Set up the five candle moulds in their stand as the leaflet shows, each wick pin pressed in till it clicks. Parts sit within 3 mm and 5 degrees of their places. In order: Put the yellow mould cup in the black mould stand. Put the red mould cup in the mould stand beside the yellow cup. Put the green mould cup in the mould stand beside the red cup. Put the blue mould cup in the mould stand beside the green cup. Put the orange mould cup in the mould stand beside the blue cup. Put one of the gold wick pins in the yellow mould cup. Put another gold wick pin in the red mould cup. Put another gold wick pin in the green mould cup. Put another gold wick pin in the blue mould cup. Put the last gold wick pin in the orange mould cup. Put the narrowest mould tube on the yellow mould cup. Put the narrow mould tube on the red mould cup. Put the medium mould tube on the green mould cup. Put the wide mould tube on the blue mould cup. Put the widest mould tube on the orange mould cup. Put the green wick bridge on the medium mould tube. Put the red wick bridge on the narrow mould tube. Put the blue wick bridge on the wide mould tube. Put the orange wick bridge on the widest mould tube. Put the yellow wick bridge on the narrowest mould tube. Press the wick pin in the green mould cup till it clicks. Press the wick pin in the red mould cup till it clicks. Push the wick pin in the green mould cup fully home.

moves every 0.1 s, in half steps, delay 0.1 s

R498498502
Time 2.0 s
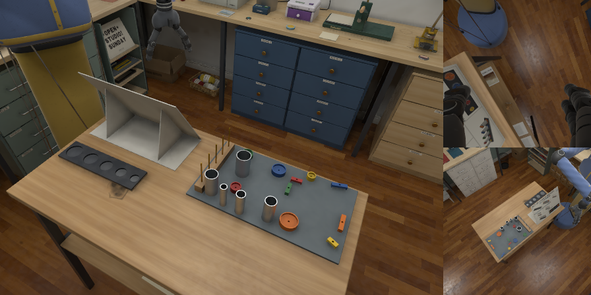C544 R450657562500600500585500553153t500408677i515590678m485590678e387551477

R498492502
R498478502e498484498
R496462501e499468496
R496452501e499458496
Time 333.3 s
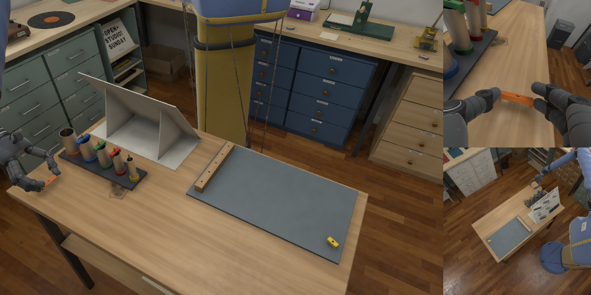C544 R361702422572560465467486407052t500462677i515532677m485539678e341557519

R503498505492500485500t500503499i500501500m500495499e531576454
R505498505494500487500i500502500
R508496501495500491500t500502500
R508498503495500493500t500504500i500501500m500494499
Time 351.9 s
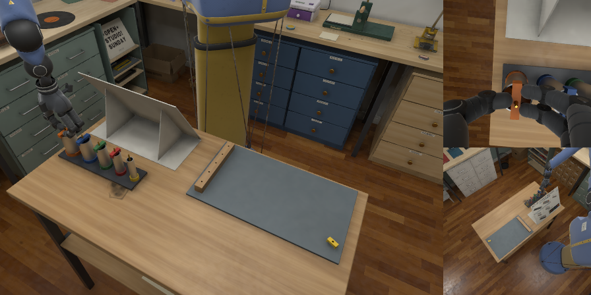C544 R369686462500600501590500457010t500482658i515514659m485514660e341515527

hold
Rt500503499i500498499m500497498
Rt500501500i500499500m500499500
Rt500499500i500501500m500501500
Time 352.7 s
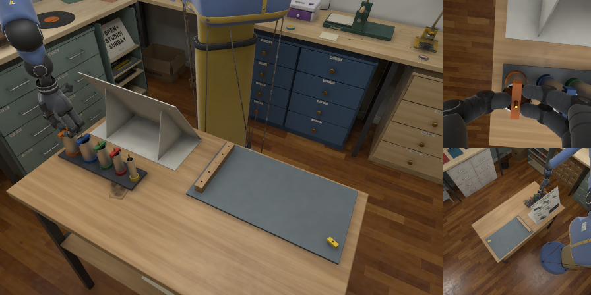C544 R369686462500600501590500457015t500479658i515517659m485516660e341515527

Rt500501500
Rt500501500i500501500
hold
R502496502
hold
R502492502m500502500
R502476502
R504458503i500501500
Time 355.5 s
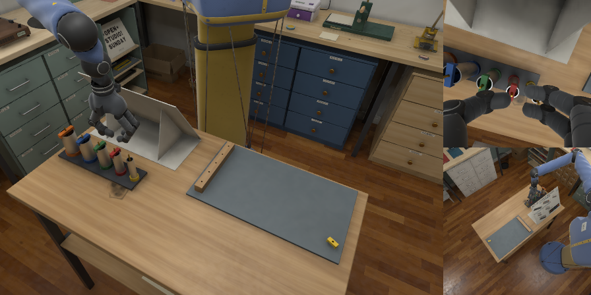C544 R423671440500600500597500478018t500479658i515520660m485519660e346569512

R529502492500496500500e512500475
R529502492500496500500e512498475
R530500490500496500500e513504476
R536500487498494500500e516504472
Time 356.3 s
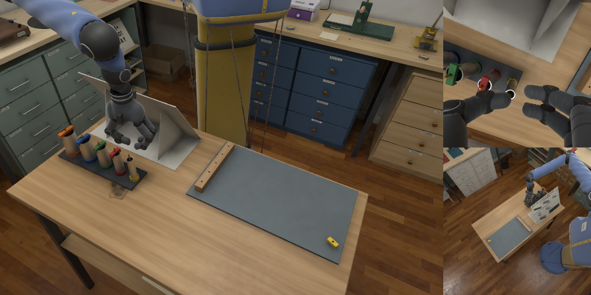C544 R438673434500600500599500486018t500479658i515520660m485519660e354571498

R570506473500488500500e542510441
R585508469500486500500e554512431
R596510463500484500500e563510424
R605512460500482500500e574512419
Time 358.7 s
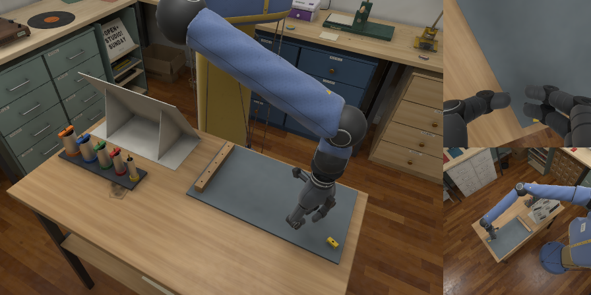C544 R572693377500600501582500557018t500479658i515520660m485519660e487567431

R579516473498494500500
R553520483496496499500
R525516493
R506506501
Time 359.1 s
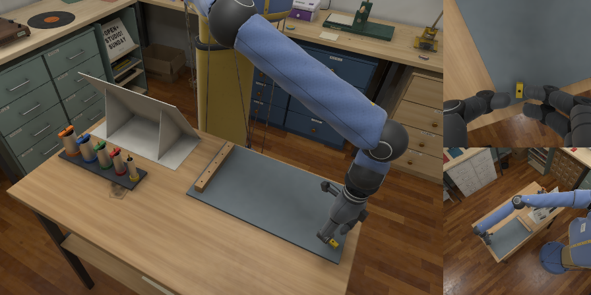C544 R590697370500600501579500561018t500479658i515520660m485519660e513571437

hold
R499500504
hold
hold
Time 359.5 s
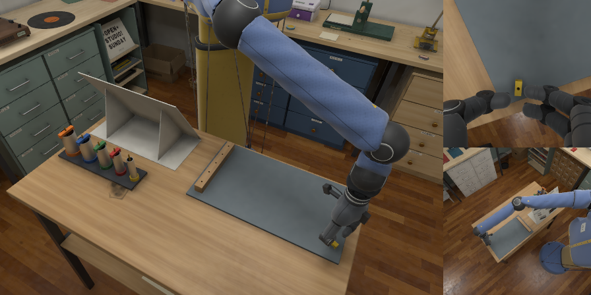C544 R591698370500600500579500561018t500479658i515520660m485519660e514572438

hold
hold
R497498504
hold
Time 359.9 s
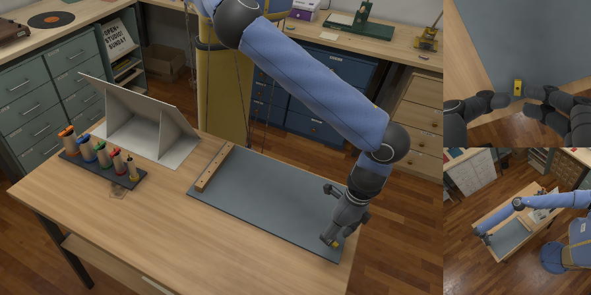C544 R591699370500600500579500561018t500479658i515520660m485519660e514572438

R499498506
hold
hold
Rt500496500i500504500m500504500
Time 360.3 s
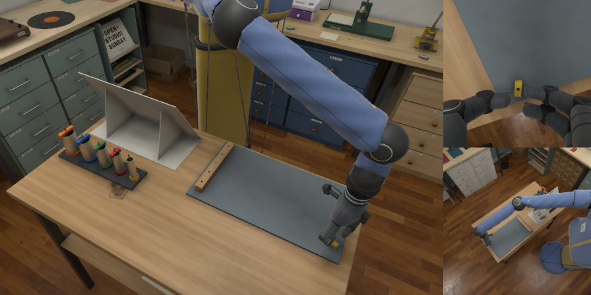C544 R591699370500600500579500561018t500479658i515520660m485519660e514573438

hold
hold
hold
R499500504
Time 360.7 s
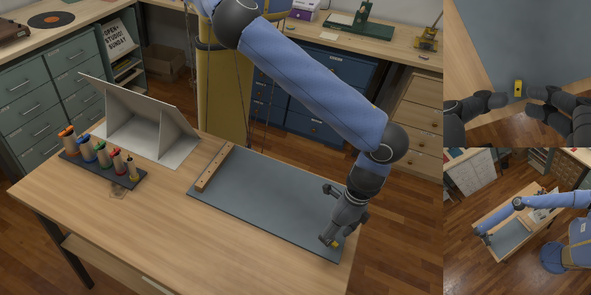C544 R591699370500600500579500561025t500476658i515523660m485523660e514573438

R499514504
R501530506
R501536506
R501534506
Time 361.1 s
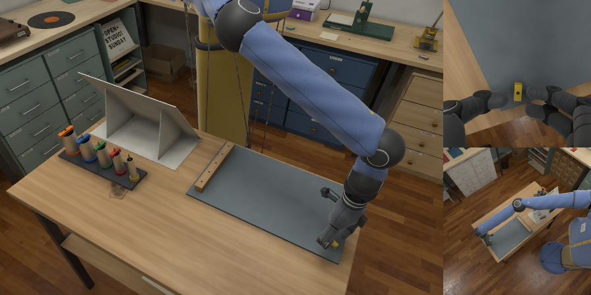C544 R591704371500600500579500561026t500476658i515523660m485523660e515575439

R501528506
R499522504
hold
R499500504
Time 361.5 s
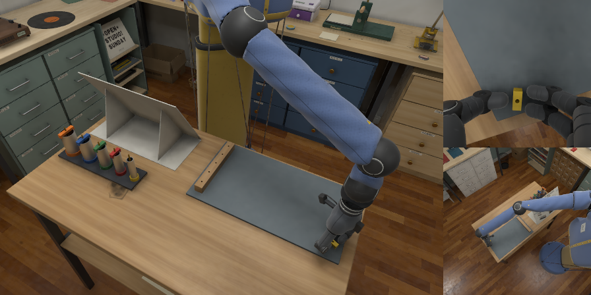C544 R591710371500600500579500561026t500476658i515523660m485523660e519580441

hold
hold
Rt500505500i500496500m500496500
Rt500506500m500495500
Ri500496500
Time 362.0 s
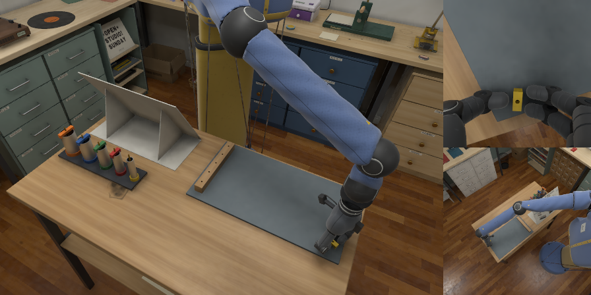C544 R591710371500600500579500561022t500478658i515522660m485522660e519580441

Ri500496500m500495500
Rt500502500i500496500m500495500
Ri500496500
Rt500500499i500499499m500499499
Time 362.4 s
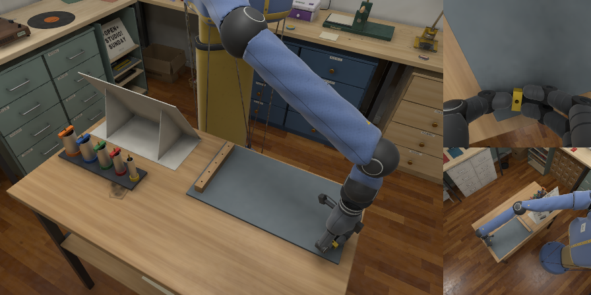C544 R591710371500600500579500561013t500482658i515517660m485516660e519580441

Rt500505496i500495497m500495497
Rt500510494i500492496m500492495
Rt500510495m500492496
Rt500510496i500492497m500492497
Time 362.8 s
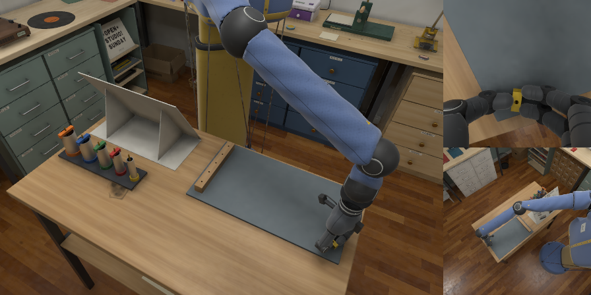C544 R591710371500600500579500561009t500483656i515515658m485514658e519580441

Rt500509496
Rt500508496
Rt500507497i500493497m500494497
R499494506t500505498i500494498m500495498
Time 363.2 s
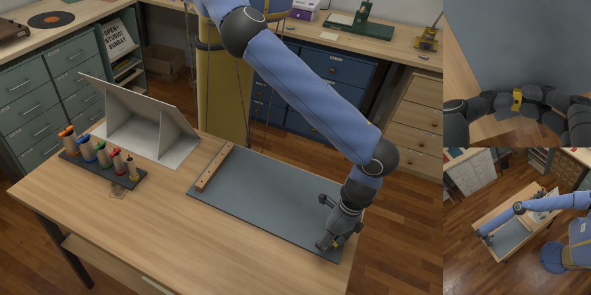C544 R591710371500600500579500561008t500484657i515515659m485514659e519580441

R497478506i500495498
R491460507500498500500t500504498i500496498m500496498e489474488
R470454516500492500500
R443458530500486500500t500503499i500497499m500497499
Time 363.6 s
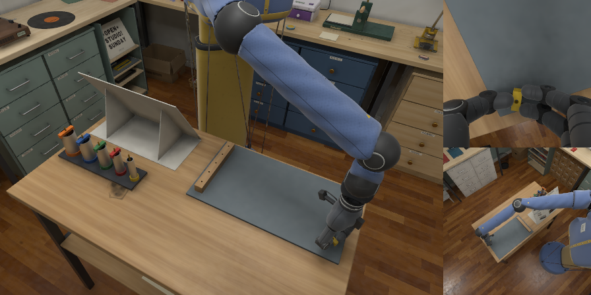C544 R589705371500600499578500562009t500483658i515515659m485514659e515576439

R422468538502480500500
R411478542502476500500
R409482544502472500500m500498499
R409482544502470500500t500503498i500498499
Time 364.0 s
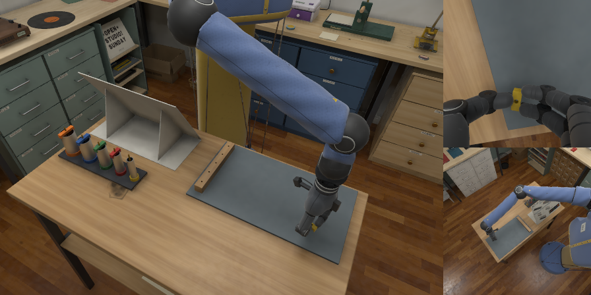C544 R571699379500600499567501574010t500483658i515515660m485514660e489568432

R407482544504466501500
R407482544504464501500e403470499
R411482542502464500500e413468500
R414482540502464500500t500504498i500497499m500497499
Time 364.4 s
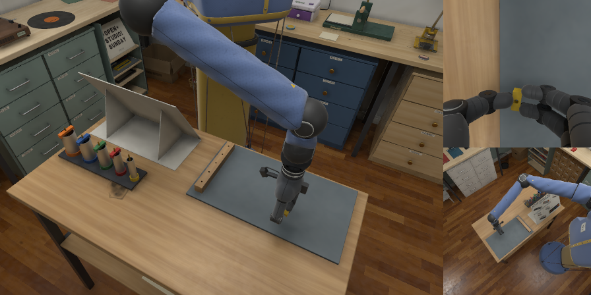C544 R551695388500600499545501589010t500483658i515515660m485514660e464562430

R418482539502464500500
R420484537502466500500
R422484536502464502500
R422486538502464502500
